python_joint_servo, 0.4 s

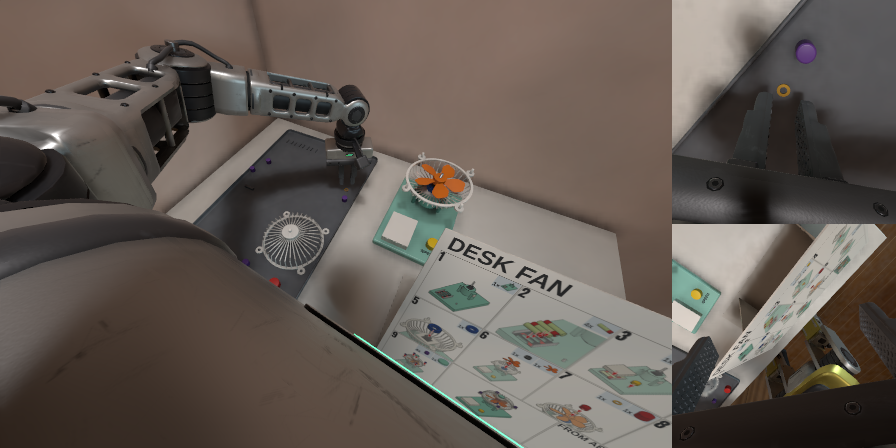R joints 158 56 -121 107 -49 107 -98, 325 -270 456, 0 0 -100, -58 -82 0, 110. L joints 76 43 -96 83 81 -73 -103, 493 248 50, 0 0 -100, -58 81 0, 19. Torso joints 430. Base. Head 32 57. Camera 99 37 509, 46 29 -84, 53 -85 0
right.servo_j([2.750, 0.973, -2.107, 1.860, -0.852, 1.868, -1.704])
right.gripper.move(0.110)
left.servo_j([1.320, 0.758, -1.673, 1.442, 1.416, -1.276, -1.804])
left.gripper.move(0.019)
torso.move(0.430)
base.move(0.000, 0.000, 0.000)
head.move(0.560, 0.998)

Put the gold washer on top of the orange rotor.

right.servo_j([2.748, 0.977, -2.109, 1.866, -0.855, 1.864, -1.702])
left.servo_j([1.269, 0.726, -1.685, 1.380, 1.395, -1.222, -1.821])
torso.move(0.432)
